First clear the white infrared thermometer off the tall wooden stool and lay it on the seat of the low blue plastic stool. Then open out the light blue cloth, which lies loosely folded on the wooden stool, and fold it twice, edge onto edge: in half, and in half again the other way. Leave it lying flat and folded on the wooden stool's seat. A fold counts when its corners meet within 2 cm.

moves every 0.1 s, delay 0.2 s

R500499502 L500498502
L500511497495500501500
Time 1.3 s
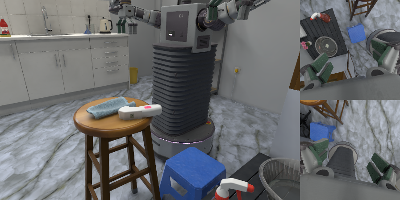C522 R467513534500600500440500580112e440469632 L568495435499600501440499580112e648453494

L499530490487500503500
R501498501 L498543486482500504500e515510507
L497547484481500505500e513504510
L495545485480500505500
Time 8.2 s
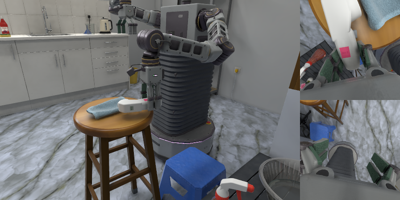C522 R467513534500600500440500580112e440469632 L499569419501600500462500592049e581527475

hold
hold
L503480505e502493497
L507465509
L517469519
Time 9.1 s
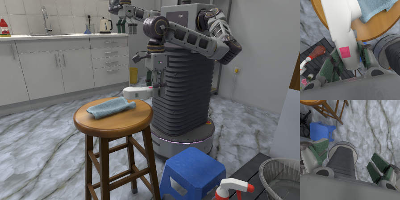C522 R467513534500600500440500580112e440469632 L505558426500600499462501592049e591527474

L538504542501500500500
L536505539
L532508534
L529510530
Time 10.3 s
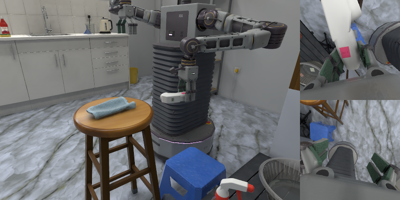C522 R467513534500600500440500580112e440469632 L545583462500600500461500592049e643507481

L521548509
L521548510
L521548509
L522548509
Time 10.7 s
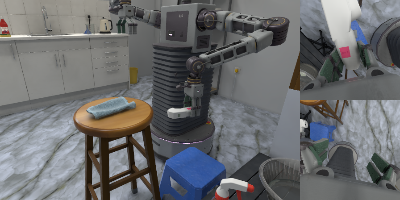C522 R467513534500600500440500580112e440469632 L554605466500600501461499592049e645507482

L522548510499501500500
L521549510e505530513
L520548509
L520549509
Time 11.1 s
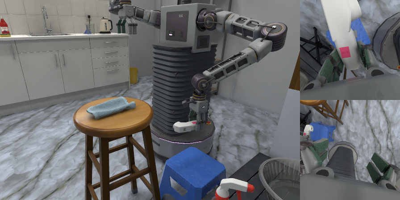C522 R467513534500600500440500580112e440469632 L563627470500600500462500592049e647517486

L518549508
L514550506
L510551504
L505552503
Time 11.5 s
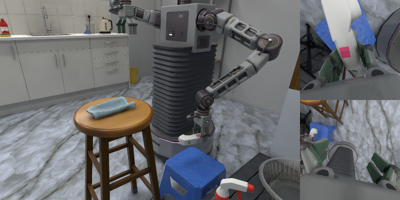C522 R467513534500600500440500580112e440469632 L570646472500600501462500592049e648527491

L502547501
L500527501
hold
L499497499
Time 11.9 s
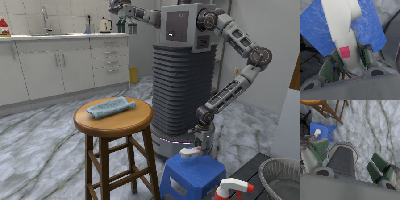C522 R467513534500600500440500580112e440469632 L572671474500600501462499592049e642545500

hold
L500500500
L500507500
L500514500
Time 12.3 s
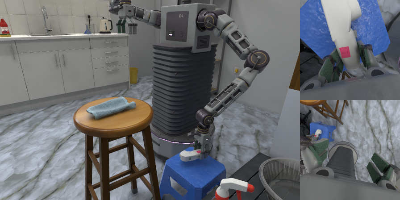C522 R467513534500600500440500580112e440469632 L572672474500600500462500592049e642545500

L500515501
L501512501
L500509501
L500507500
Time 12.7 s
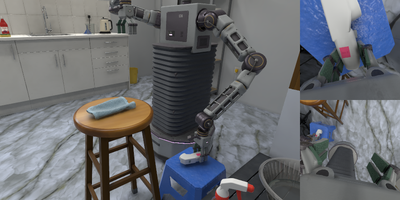C522 R467513534500600500440500580112e440469632 L572677473500600500461500592049e639549501

L500503501
hold
hold
hold
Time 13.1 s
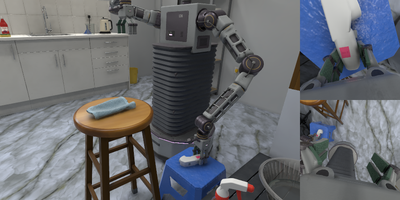C522 R467513534500600500440500580112e440469632 L572681474500600500461500592049e637552503

hold
L500498500
L501499498
hold
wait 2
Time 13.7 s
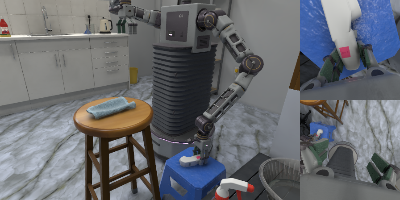C522 R467513534500600500440500580112e440469632 L572681473500600500461500592049e637552503

L500500501
L500501501
hold
hold
L500500501500500500526
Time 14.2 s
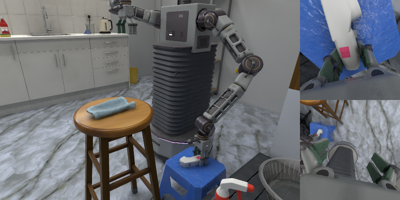C522 R467513534500600500440500580112e440469632 L572682473500600500461500592049e637552503

hold
hold
L500498500
hold
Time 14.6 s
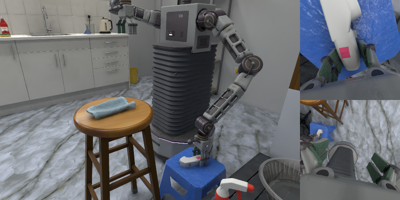C522 R467513534500600500440500580112e440469632 L572682473500600501462499592065e637552503

hold
L500486500
L500464500
L498448500
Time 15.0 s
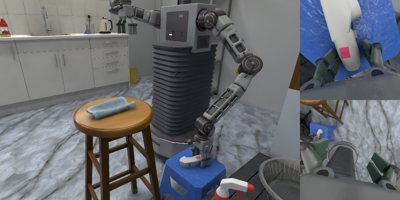C522 R467513534500600500440500580112e440469632 L572680473500600500461500592075e638551502

L496443500
L492443497500499500500
L487445495500498500500
L482448494500498500497
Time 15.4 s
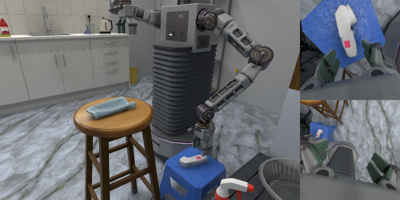C522 R467513534500600500440500580112e440469632 L570658472500600499461500592075e646536495

L478448492501498500500
L475448491501498500496
L475448491500497500500
L476449491500497500500
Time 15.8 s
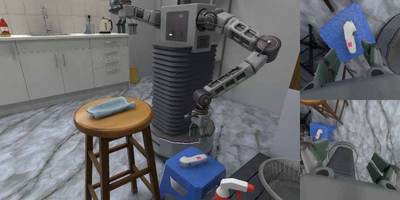C522 R467513534500600500440500580112e440469632 L562636469500600500458500591071e646525489

L476448490500498500500
L476450491500498500496
L476450492500497500500
L476449491501497500500
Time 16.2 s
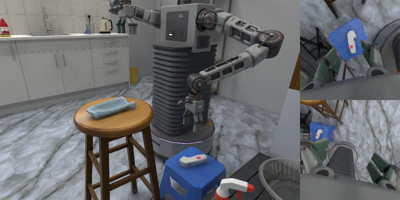C522 R467513534500600500440500580112e440469632 L552615465500600499455500589067e644520485

L476449491501497500500
L477451491500498500497
L476449491500498500500
L476450492500497500500
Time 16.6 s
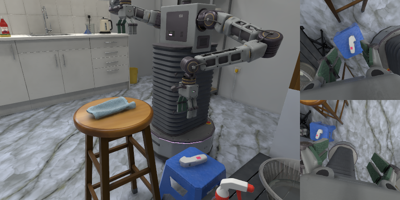C522 R467513534500600500440500580112e440469632 L542594461500600500452500588064e640521483

L476450491500497500500
L475450491500497500497
L474451490500498500500
L470456489500498500495
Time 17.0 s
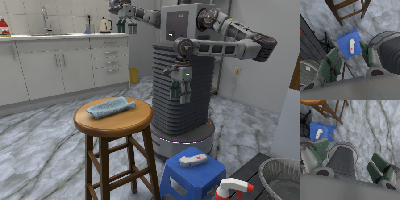C522 R467513534500600500440500580112e440469632 L533576457500600500449500586062e633524481

L467466487500498500500
L462474485500497500491
L458484482
L453491479499498500490
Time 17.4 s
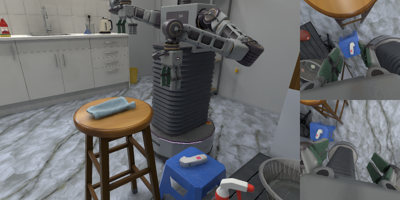C522 R467513534500600500440500580112e440469632 L517558451500600501446499584049e611530476

L451496478
L451499478499498501490
L452501479499498501500
L455501480498498501491
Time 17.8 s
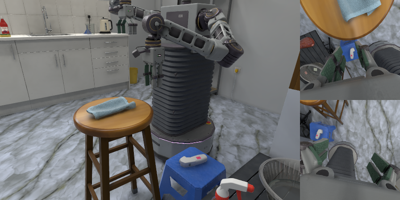C522 R467513534500600500440500580112e440469632 L499555442501600501444499583036e592530475

L461500483
L466500484498499501500
L469501485499498501491
L475501488
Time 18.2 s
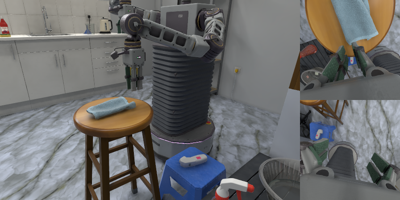C522 R467513534500600500440500580112e440469632 L478556433501600501442500582023e566522478

L481501491
L484500492
L484500493499499501500
L484500493
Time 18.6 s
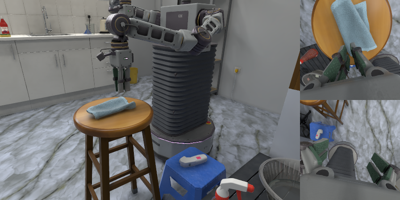C522 R467513534500600500440500580112e440469632 L469556429500600501441500581014e556516481

L487500494
L493499497
hold
hold
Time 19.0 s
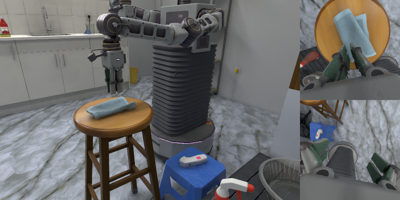C522 R467513534500600500440500580112e440469632 L463556426500600501440499580014e545508486

hold
hold
hold
L502499505
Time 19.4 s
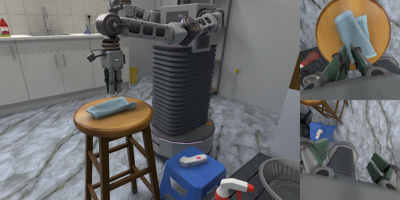C522 R467513534500600500440500580112e440469632 L462556426500600500440500580014e544506487

L503499505
hold
hold
hold
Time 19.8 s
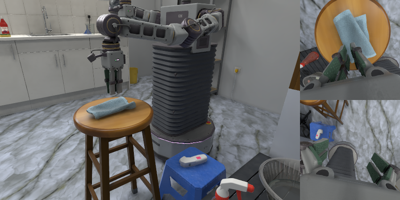C522 R467513534500600500440500580112e440469632 L463557426500600500440500580014e545508486

L500518503
L499537503499500501500
L500539503
L501525502499500501500
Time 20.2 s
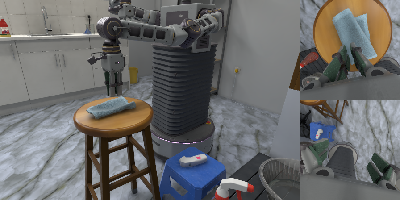C522 R467512535500600500440500580112e440469632 L462562427500600500440500580014e545509486

L501518503
L502516503499500501500
L502509503
L502502502
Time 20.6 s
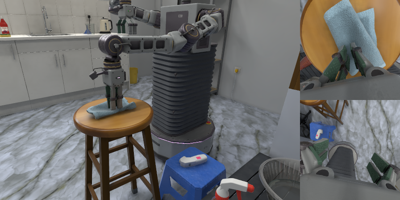C522 R467513534500600500440500580112e440469632 L462574427499600499440500580014e544513488

hold
hold
hold
L510501496
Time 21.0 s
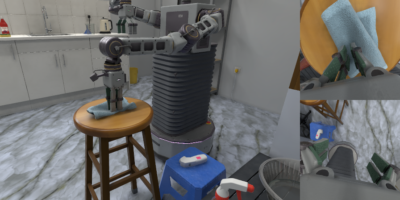C522 R467512535500600500440500580112e440469632 L462575427498600499440500580013e544515488

L517500490
L521500487
L521500488501500499500
L521500487
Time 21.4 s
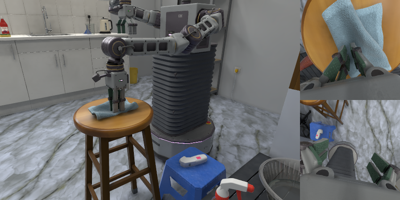C522 R467513535500600500440500580112e440469632 L466575423498600499440500580013e548516486

L521499487
L521500487
L519497489
L514483493500499499500
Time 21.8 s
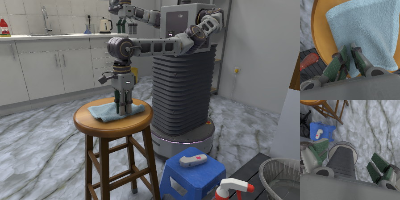C522 R467513534500600500440500580112e440469632 L474575417499600499441500580013e551516484

L505469500500499499505e500484495
L496462509500500500500e498485496
L490465517500500500513
L481478528
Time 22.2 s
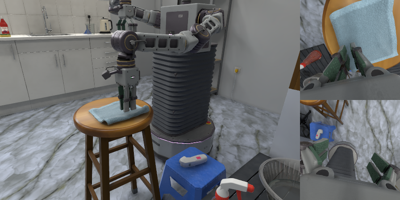C522 R467513534500600500440500580112e440469632 L476567415500600499440500580017e554514481

L475490535500500500510
L472497539
L474497536
L484497524501500499500
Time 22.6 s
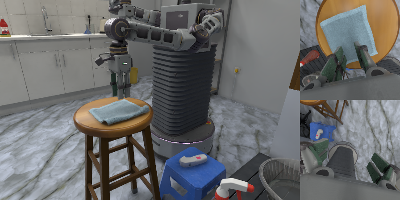C522 R467513534500600500440500580112e440469632 L466560429499600499440500580035e552515483

hold
hold
L502498501
L499501502500499501500
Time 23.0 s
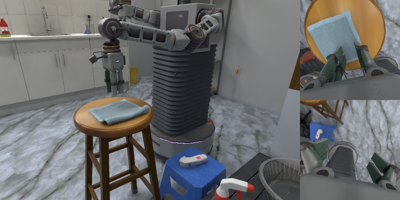C522 R467513534500600500440500580112e440469632 L462559434500600500440500580035e549515485

L487514508499495501500
L476527513499491501500
L477530512499492501500
L486525508498494501500
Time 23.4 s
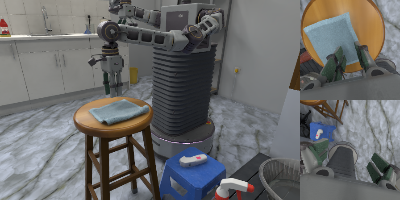C522 R467513534500600500440500580112e440469632 L458564436499600500436500577035e547515486

L496520504
L501517502
L502510501
L502503502500500500500
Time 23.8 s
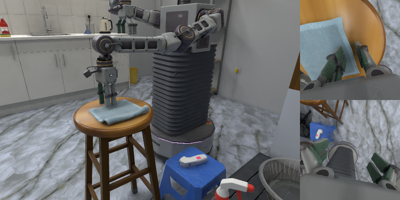C522 R467513534500600500440500580112e440469632 L452575438499600499431500572035e540515492

hold
hold
L502502502
L502501502501500501464
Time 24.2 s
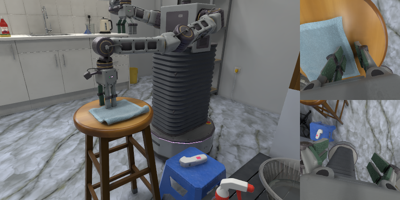C522 R467513535500600500440500580112e440469632 L452576438499600498431501572036e539515493

hold
L502501502
hold
L502500503500500500500
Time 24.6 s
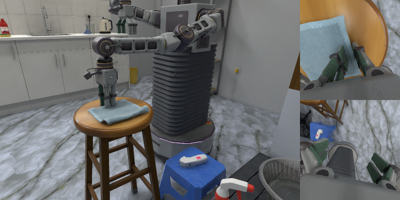C522 R467513534500600500440500580112e440469632 L452576438499600499431500572014e539515493

L502500503
hold
hold
L498497510501500500500
L495494517502500499500
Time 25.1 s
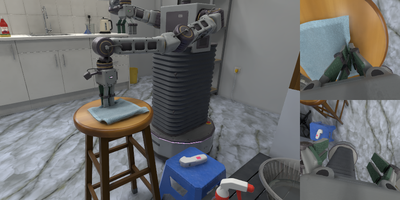C522 R467513535500600500440500580112e440469632 L452576438499600498431501572005e539515493

L492494521
L492495521
L492496522
L493497521
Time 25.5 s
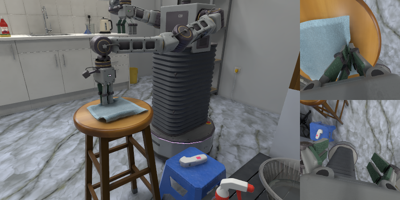C522 R467513534500600500440500580112e440469632 L449575444500600500431500572004e538516495

L496498514
hold
hold
hold
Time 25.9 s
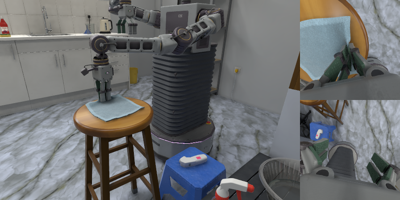C522 R467513535500600500440500580112e440469632 L447574450500600500431500572004e538518496

hold
hold
L502498501
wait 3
L506487497503500504500
L510477492507500507500
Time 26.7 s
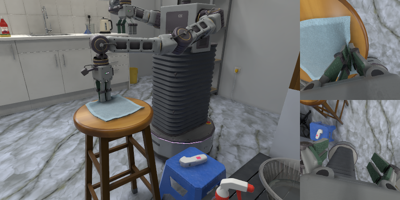C522 R467513534500600500440500580112e440469632 L447575450500600500431500572004e538518496

L514476487510501509500
L515481485512502510500
L517485483512503511500
L518487482512503512500
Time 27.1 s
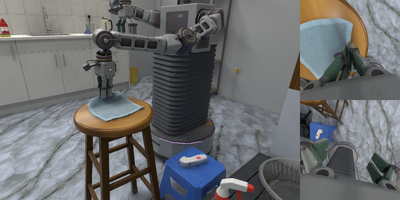C522 R467513534500600500440500580112e440469632 L450567446490599511432486572004e545518490

L519491482511502512500
L519496482511501513500
L519503482511500513500
L519508483510498513500
